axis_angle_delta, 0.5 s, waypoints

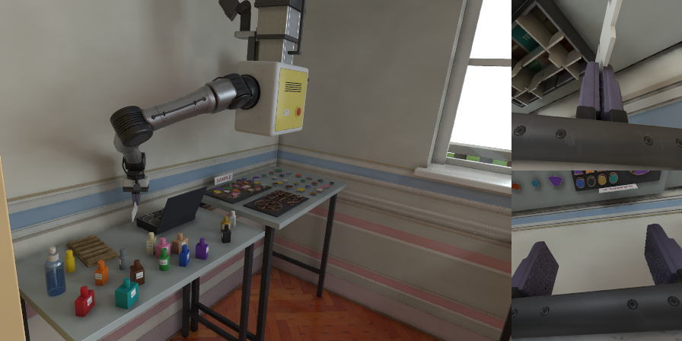R 281 -300 1442, 0 0 -100, 0 100 0, 94. L 394 381 971, 0 0 -100, 73 68 0, 2. Base. Camera -643 1210 1476, 48 -84 -26, -85 -52 7

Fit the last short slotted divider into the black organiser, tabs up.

right position: 0.0 0.0 0.0
left position: 2.1 -10.6 -1.6; rotation: 0.00 0.00 1.00 32.7; gripper: 0.0
base: 0.0 0.0 0.0
